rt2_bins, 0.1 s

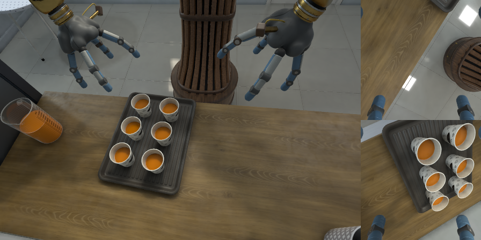R 752 -289 239, 12 36 -93, 89 38 26, 195, tips 0 -110 179, 109 0 179, 0 109 179, -109 0 179. L 749 191 265, 8 -37 -93, -21 -92 34, 195, tips 0 110 179, 110 0 179, 0 -110 179, -110 0 179. Camera 1185 64 717, -47 -14 -87, -14 99 -8

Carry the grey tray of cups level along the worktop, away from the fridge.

0 129 131 126 141 139 102 0 128 128 128 128 128 128 128 128 128 128 128 128 129 112 124 117 122 123 0 128 128 128 128 128 128 128 128 128 128 128 128
